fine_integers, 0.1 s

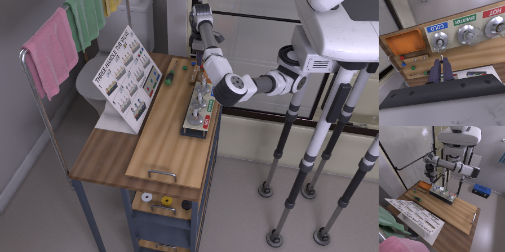R 597 -124 218, 0 0 -100, 21 98 0, 8. Camera 662 1103 1096, -2 -69 -72, -100 1 2
59688,-12399,21823,-3260,-31241,6,781

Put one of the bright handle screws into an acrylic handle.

57772,-11923,21223,-3276,-31244,81,508
